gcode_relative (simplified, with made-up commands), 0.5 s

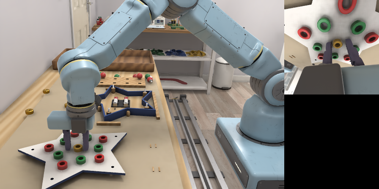R 616 182 810, 0 0 -100, 100 -1 0, 33. Base. Camera 497 737 1181, -4 -92 -38, -100 3 3

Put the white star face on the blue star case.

G91 G1 X1.3 Y-0.3 Z-1.2 A0.0 B0.0 C0.0 S0.0
